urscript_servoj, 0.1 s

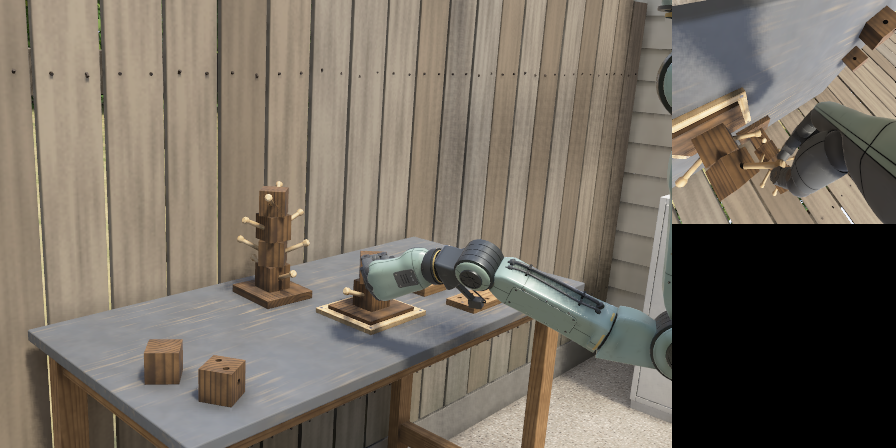R joints -33 -10 121 -29 -40 -83, 578 183 144, 94 -33 1, 30 85 -43, 2, tips 21 41 149, 22 72 150, 8 54 79, -13 51 70. Torso joints 673. Camera -493 1048 569, 79 -56 -24, -57 -82 4
servoj([-0.5841, -0.1830, 2.1065, -0.5131, -0.6904, -1.4460])
rq_move(250)
set_thumb([0.021, 0.041, 0.149])
set_index([0.022, 0.072, 0.150])
set_middle([0.008, 0.054, 0.079])
set_ring([-0.013, 0.051, 0.070])
set_torso([0.673])

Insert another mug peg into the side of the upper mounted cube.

servoj([-0.5790, -0.1854, 2.1063, -0.5052, -0.6804, -1.4543])
rq_move(255)
set_thumb([0.021, 0.046, 0.147])
set_index([0.021, 0.067, 0.149])
set_middle([0.008, 0.054, 0.078])
